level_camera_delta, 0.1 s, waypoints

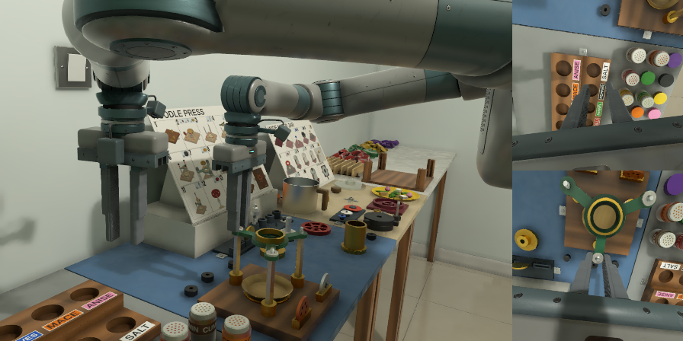R -23 297 816, 0 100 0, -49 0 -87, 20. L -197 259 637, 0 100 0, 97 0 -24, 32. Base. Camera 449, 1 22 98, 100 -5 0

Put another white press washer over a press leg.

R500501500500499500480 L500500500 B499500500
